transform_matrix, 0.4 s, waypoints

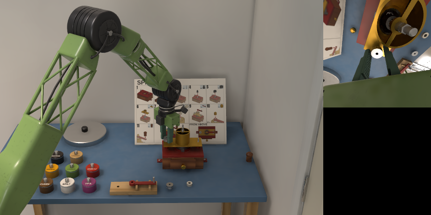R 861 -27 104, 0 0 -100, -23 -97 0, 32. Base. Camera -285 -900 1002, 70 55 -46, 61 -79 -1
matrix: 0.974 -0.227 0.001 0.861 -0.227 -0.974 -0.001 -0.027 0.001 0.000 -1.000 0.104; gripper: 0.032
base: 0.000 0.000 0.000

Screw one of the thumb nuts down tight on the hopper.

matrix: 0.974 -0.228 0.001 0.861 -0.228 -0.974 0.000 -0.027 0.001 0.000 -1.000 0.104; gripper: 0.000
